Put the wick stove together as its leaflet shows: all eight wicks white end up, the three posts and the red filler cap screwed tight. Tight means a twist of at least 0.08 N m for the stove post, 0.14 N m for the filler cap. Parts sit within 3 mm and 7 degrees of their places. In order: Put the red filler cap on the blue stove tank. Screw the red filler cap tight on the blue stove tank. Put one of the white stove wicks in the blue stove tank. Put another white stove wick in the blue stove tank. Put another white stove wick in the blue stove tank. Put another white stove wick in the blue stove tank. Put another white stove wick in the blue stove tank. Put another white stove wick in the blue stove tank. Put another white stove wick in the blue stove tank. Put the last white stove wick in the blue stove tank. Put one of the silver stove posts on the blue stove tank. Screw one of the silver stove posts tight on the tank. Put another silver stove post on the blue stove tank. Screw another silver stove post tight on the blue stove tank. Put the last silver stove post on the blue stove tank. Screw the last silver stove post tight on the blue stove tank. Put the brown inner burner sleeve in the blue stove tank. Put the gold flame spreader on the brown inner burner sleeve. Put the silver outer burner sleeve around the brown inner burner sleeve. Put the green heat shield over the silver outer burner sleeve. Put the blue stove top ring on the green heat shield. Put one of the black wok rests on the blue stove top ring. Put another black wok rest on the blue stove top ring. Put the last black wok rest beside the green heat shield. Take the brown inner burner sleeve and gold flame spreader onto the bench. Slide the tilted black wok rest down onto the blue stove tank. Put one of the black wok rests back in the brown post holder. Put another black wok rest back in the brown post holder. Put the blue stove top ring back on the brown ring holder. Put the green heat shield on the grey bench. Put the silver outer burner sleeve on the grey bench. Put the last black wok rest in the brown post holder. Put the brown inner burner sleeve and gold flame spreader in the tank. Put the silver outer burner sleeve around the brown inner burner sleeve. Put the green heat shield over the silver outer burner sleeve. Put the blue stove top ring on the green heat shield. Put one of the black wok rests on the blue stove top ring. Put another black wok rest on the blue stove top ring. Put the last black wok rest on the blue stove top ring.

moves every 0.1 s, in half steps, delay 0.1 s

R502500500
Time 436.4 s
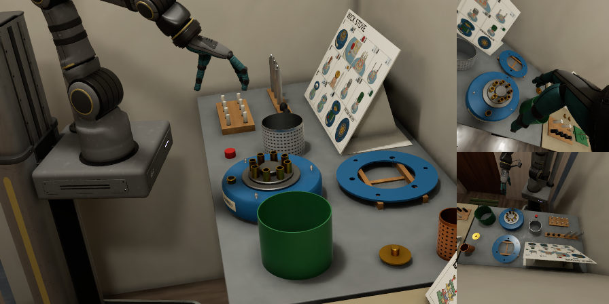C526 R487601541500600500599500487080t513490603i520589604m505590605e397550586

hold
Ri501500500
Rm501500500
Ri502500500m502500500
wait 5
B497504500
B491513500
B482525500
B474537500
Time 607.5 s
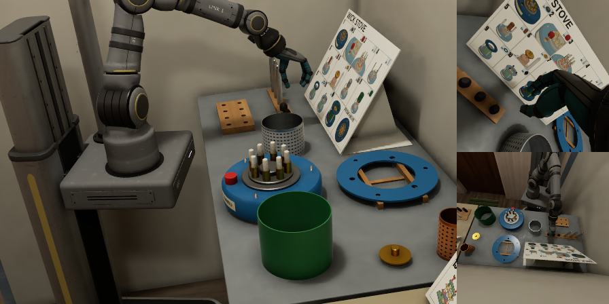C526 R532640636500600500598500518029t512519605i520560605m506561606e439564604

R476480619500482500500
R475478623502480500500
R478480618502482500500
R478482608502484500500
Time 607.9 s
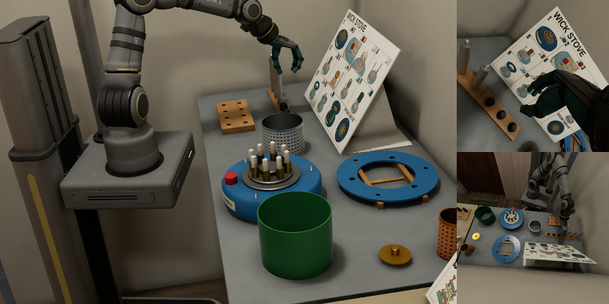C526 R528637657500600500596501528029t512519605i520560605m506561606e439567611

R482486593502486500500
R484492576502488500500
R492502551500490500500
R496510531
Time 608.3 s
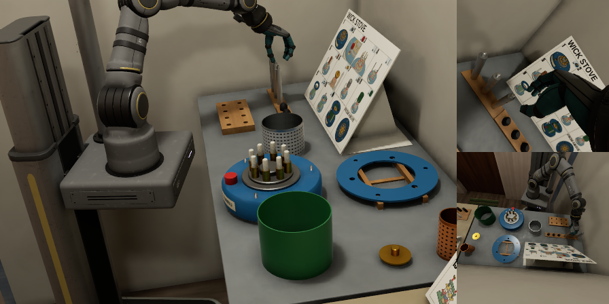C526 R525634675500600500593500536029t512519605i520560605m506561606e440571617

R499510515
hold
hold
R500500498
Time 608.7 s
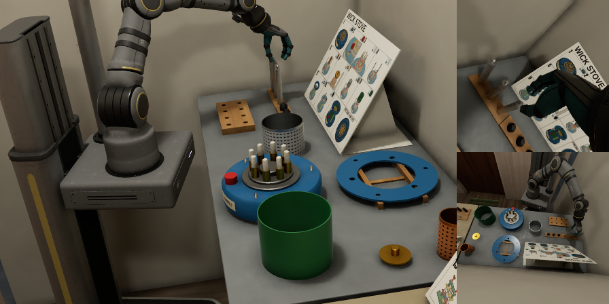C526 R524636679500600500592501539029t512519605i520560605m506561606e441572619

hold
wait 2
R499512496
R499526494502500500500
R497544494
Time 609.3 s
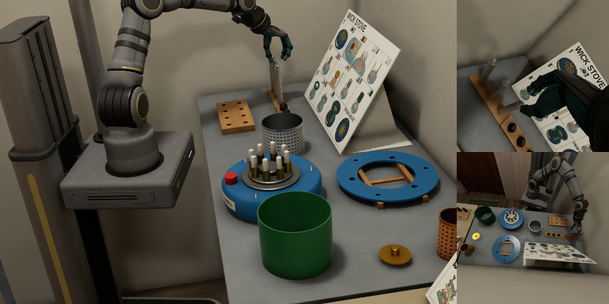C526 R524637679500600500592500539029t512519605i520560605m506561606e440572619

R499552496
R500556498
R502552498t501504500i500498500m500496500
R502542498t501506500i500496500m500494500
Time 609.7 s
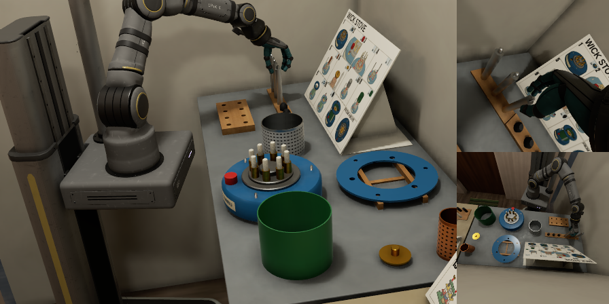C526 R524646679500600500592500539029t512519605i520560605m506561606e441574621

R502530498i500496500
R500518498t500505500i500495500m500494500
Rt500504500i500495500m500494500
Rt500504500i500495500m500494500
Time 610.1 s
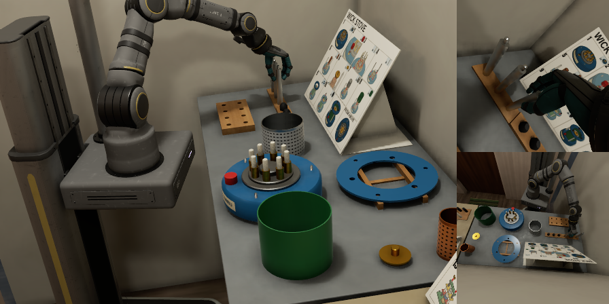C526 R524652679500600501592500539017t513525605i520555605m506554606e442575623

Rt499500500i500495500m500499499
Ri500495500
Rt500500499i500495500
Ri500495500
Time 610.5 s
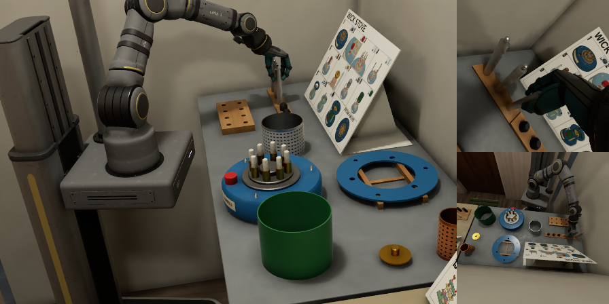C526 R524652679500600501592500539014t513524605i520550605m506552605e442575623

Rt500505499i500499500m499498500
Rt501510498i499498499m499496499
R502496498t501514496i499497498m499495498
R502484498t501511497i499496498m500495498
